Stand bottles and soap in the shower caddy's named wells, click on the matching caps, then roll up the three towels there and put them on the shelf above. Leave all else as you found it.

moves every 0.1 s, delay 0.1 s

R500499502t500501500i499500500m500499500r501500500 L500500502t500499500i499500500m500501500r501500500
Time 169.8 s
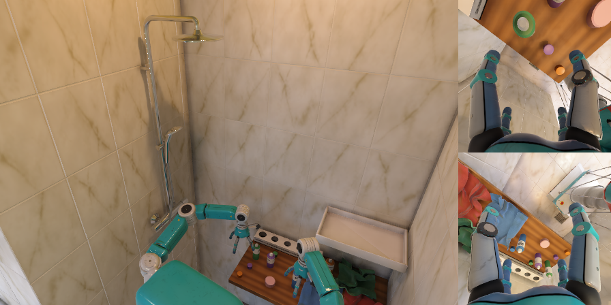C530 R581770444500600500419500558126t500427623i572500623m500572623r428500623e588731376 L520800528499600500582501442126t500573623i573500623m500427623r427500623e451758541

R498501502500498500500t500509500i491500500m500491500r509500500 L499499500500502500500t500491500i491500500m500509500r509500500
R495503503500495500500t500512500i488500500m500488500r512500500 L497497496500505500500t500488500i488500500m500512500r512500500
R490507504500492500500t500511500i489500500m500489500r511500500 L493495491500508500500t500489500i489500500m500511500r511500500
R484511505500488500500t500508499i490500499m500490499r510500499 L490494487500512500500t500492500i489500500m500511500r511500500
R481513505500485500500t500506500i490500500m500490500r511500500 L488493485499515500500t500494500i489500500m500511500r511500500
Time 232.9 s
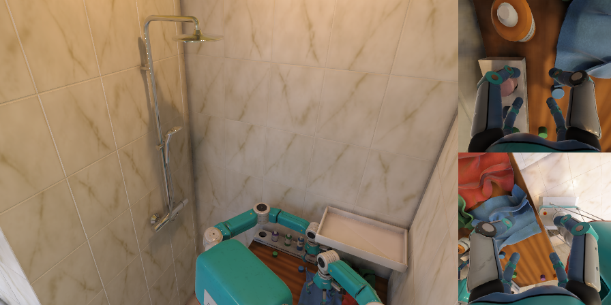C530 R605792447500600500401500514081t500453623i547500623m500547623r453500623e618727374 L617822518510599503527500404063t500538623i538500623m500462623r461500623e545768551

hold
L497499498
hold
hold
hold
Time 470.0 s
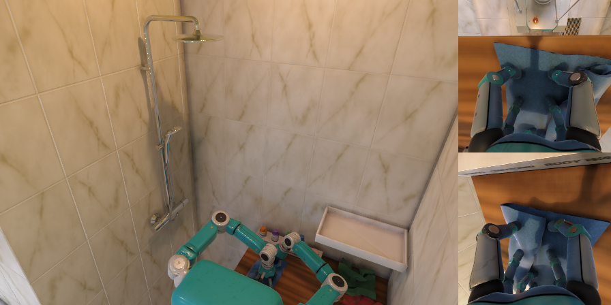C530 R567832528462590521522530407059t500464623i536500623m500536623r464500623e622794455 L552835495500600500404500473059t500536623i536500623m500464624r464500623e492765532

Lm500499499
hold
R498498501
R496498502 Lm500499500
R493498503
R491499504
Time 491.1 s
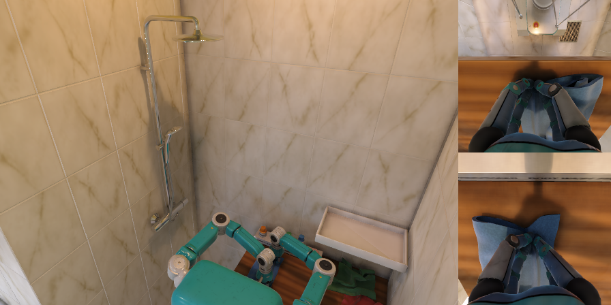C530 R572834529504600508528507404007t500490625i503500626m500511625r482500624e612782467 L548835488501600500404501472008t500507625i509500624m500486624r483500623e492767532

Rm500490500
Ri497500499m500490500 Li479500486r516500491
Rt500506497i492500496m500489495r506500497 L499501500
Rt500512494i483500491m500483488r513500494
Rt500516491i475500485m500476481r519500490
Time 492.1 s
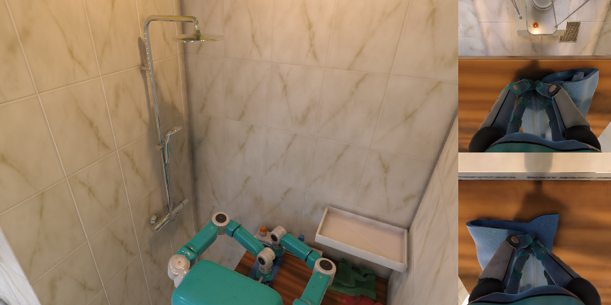C530 R572833529504600506527505404002t500492624i499500625m500507626r492500620e612780467 L547833488501600500404501472006t500507624i508500624m500488624r486500621e491766532

R495483499495501496500 L495483499497500494500
R494483499493501494500 L493484499496500493500
R494484499493500494500 L493484499496500492500e481492510
R495486499494500495500t500512493i488500487m500480487r509500495 L494486499496500493500e484494508
R497489499495500496500t500504498i498500495m500491495r499500501 L496489499497500495500
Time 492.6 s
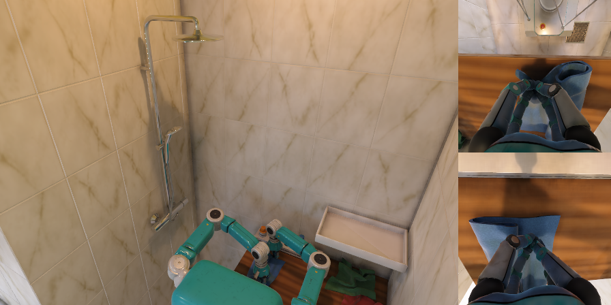C530 R570824528511599495527492404002t500492624i499500625m500508626r492500621e604774472 L545825488512599494405510472005t500507624i508500624m500488624r486500621e483762537

R498493499497500497500t500504497r498500500 L498493499
R499498499t500504497i497500495m500491495
Rt500504497
Ri496500497m500491495 L499498499
Rr501500500
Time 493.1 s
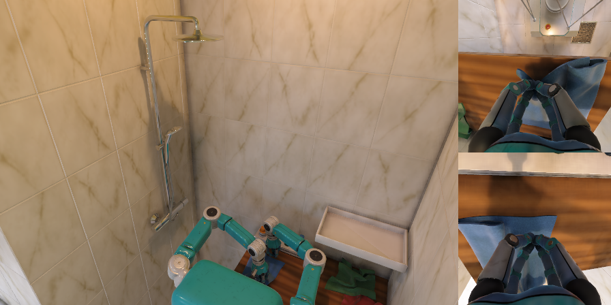C530 R569822528515599491526488404004t500491623i502500623m500508625r490500621e602773473 L544823488515598492405512472005t500507624i508500624m500488624r486500621e481762538

Rt500498500i501500500m500497498r495500502
Rt500502500r499500503
Rt500502500i502500500m500497498r500500502
Rt500501500i503500501m500498499r503500501
R500499499t500489499i516500500m500512498r494500500 L500500499
R501500498501500501500t500480499i523500500m500520498r485500500
R502502497502500503500t500477499i527500500m500525499r479500500 L501501499501500501500
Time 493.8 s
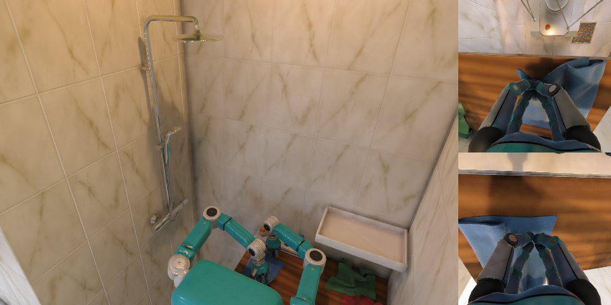C530 R569823528514599492526488404023t500481623i514500623m500517624r484500623e602773473 L544823487515599492405512472005t500507624i508500624m500488624r486500621e481762538

R502503497502500504500m500518500r483500500 L502503499
R502504496502500504500 L502504500501500501500
R502505496502500504500t500498500 L501503500501500502500
R502504496502500504500m500501499 L502503499
R502504497502500504500t500501500 L502503499501500502500
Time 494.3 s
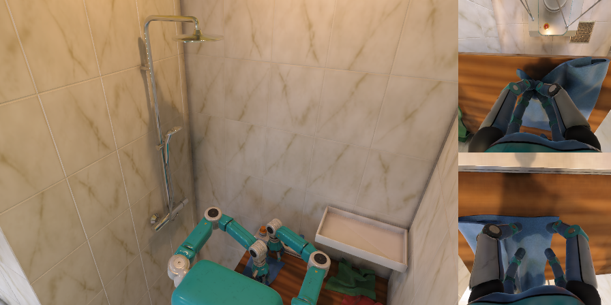C530 R571825526508600495527493404056t500465623i533500623m500535624r467500623e608776470 L545825488512599493405510472005t500507624i508500624m500488624r486500621e484763537

R502504497502500504500m500499500 L502503500501500502500
R503504497502500504500 L502503500
R502505496502500504500t500501500i499500500m500499500 L502503499501500501500
R501506496502500503500 L501503499502500502500
R501507497 L501503499
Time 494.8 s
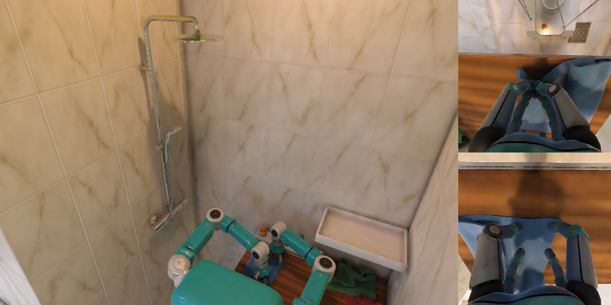C530 R571829525501600499527499404054t500466623i534500623m500534623r467500623e613779466 L546827488509599495404508472005t500507624i508500624m500488624r486500621e486764535

R501508498 L502503499501500502500
R500508499 L501503499
R499506499 L501502499501500501500
hold
R500500499
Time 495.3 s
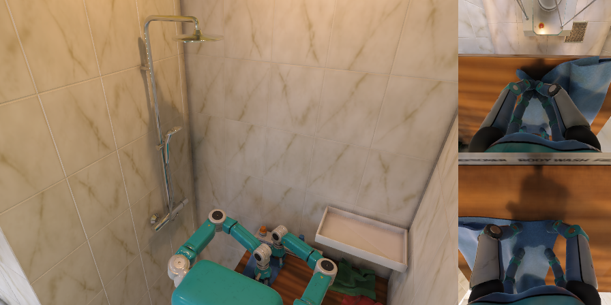C530 R572833525500600500527500404053t500467623i533500623m500533623r467500623e613781466 L547830488507600497404505472005t500507624i508500624m500488624r486500621e488764534

R500499499
hold
R499498499500500501500
R499500499
R500503499
R500505499
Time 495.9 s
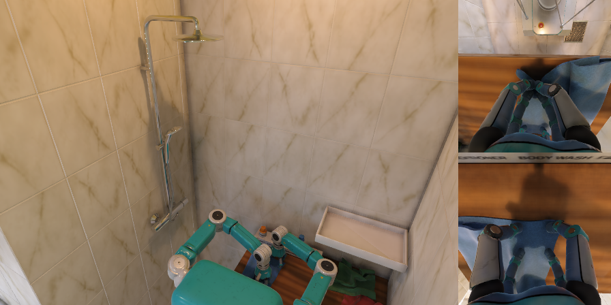C530 R572833524499600500527500404053t500467623i533500623m500533623r467500623e613782466 L547829488507600497404505472005t500507625i508500624m500488624r486500621e488764534

R500505499
R499503500
R499501500
hold
hold
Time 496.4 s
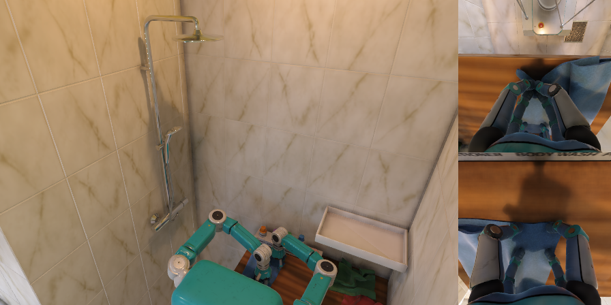C530 R572835524499600500527500404053t500467623i533500623m500534623r467500623e613783466 L547829488507600497404505472005t500507625i508500624m500488624r486500621e488764534

Rt500504500i496500500m500495500r505500500
hold
Rt500504500i496500500r505500500
Rt500504500i496500500m500496500r505500500
Rt500504500i496500500m500496500r505500500
Rt500504500i496500500m500496500r505500500
Rt500504500i496500500m500496500r505500500
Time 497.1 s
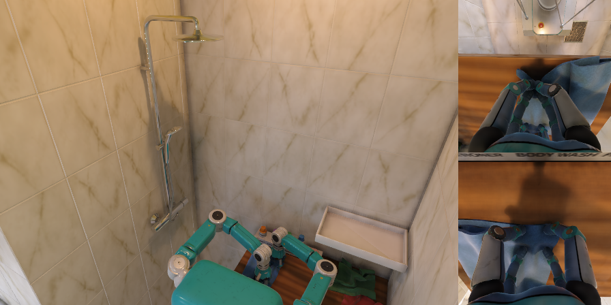C530 R572835525499600500527500404041t500473623i527500623m500528623r474500623e613783466 L547829488507600497404505472005t500507625i508500624m500488624r486500621e488764534

Rt500504500i496500500m500496500r505500500
Rt500504500i496500500m500496500r505500500
Rt500504500i496500500m500496500r505500500
Rt500504500m500496500r505500500
Rt500505500i496500501m500496501r505500500
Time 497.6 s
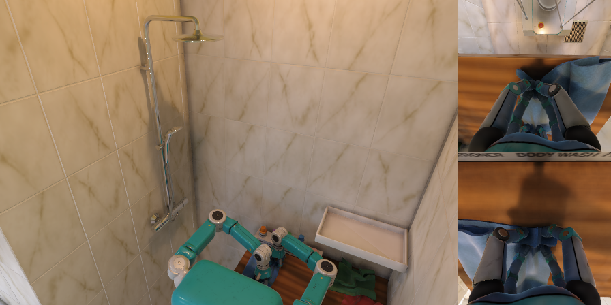C530 R572835525499600500527500404030t500479623i522500623m500523623r480500623e613783466 L547829488507600497404505472005t500507625i508500624m500488624r486500621e488764534

Rt500505500m500496501r505500500
Rt500505500i496500500m500496500r506500500
R500501499t500505500i495500500m500495500r506500500
Rt500505500i495500500m500495500r506500500
Rt500505500i495500500m500495500r507500499
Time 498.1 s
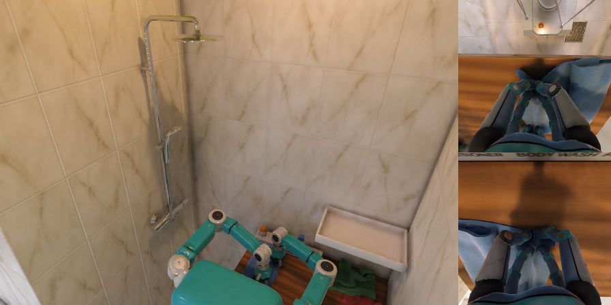C530 R572835524499600500527500404018t500486623i517500623m500518623r486500624e613783466 L547829488507600497404506472005t500507625i508500624m500488624r486500621e488764534

Rt500505500i495500500m500494500r507500499
Rt500506500i494500500m500494500r506500499
Rt500507499i493500499m500493499r503500498
Rt500502499i492500499m500492499
Ri491500498m500496498r503500498
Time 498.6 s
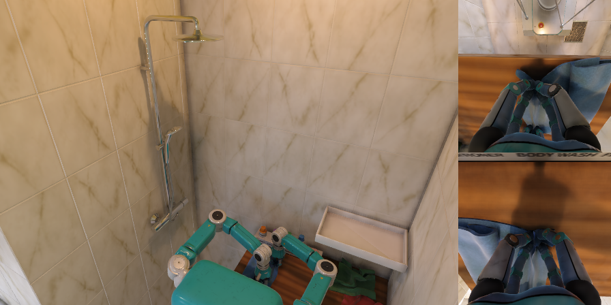C530 R572835524499600500527500404010t500489625i513500625m500513625r487500625e613783466 L547829488507600497404506472005t500507625i508500624m500488624r486500621e488764534

Rt500508496i491500495m500490495r511500495
Rt500514493i484500490m500483490r519500490
Rt500518490i478500485m500477486r525500485
hold
hold
hold
hold
hold
hold
R499501498
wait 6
R499502498
hold
hold
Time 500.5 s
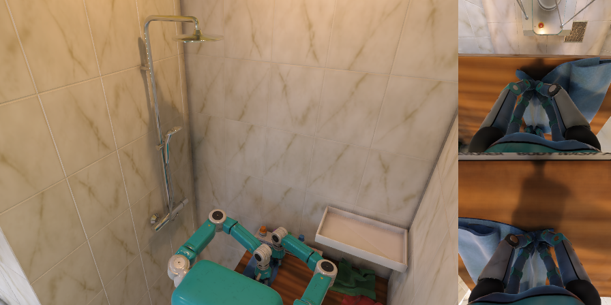C530 R572835524499600500527501404006t500491624i512500624m500511623r489500624e614783465 L547829488507600497404505472005t500507625i508500624m500488624r486500621e488764534

hold
hold
R499501498
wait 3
R499498498 L499497499
R499494498 L499495500499500499500
R499489499 L498492500499500498500
R498483501500500499500 L496491499498500497500
R497481501498500496500 L495490499498500497500
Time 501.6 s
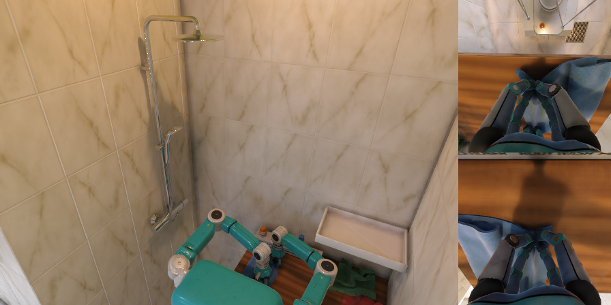C530 R571831524500600500527500404006t500491624i512500624m500511623r489500624e613781466 L546827488509599495404507472005t500507624i508500624m500488624r486500621e486763535

R495482501496500493500 L495490500498500497500
R494483501496500491500 L496490500499501497500
R494483501496500491500 L496490499499500497500
R495485500497500493500 L497492499499500497500
R497490500498500496500 L498494499499500498500
